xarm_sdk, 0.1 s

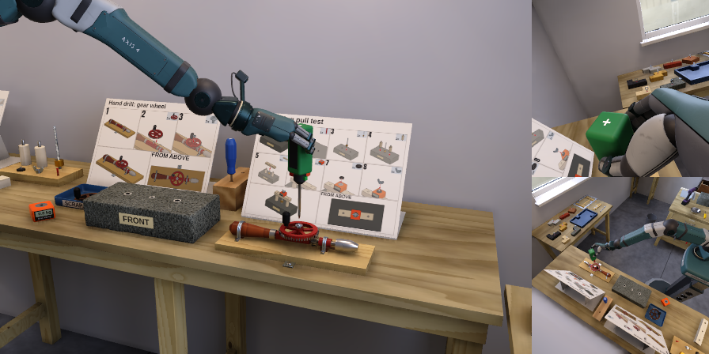R 808 373 268, 32 76 -57, 91 -41 -3, 36, tips 15 21 124, 21 72 125, 4 72 125. Base. Camera 1123 -690 557, -33 89 -32, 94 35 0
arm.set_servo_cartesian([808.2, 372.7, 268.5, -177.1, -55.1, 63.5])
arm.set_gripper_position(319)
arm.move_thumb(14.7, 21.1, 124.3)
arm.move_index(20.6, 72.0, 125.4)
arm.move_middle(3.9, 72.3, 125.1)
base.move(0.0, 0.0, 0.0)

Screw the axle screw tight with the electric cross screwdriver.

arm.set_servo_cartesian([808.4, 371.9, 260.3, -177.1, -55.3, 63.2])
arm.set_gripper_position(186)
arm.move_thumb(18.6, 54.1, 113.3)
arm.move_index(20.1, 47.5, 117.6)
arm.move_middle(4.6, 61.1, 121.7)
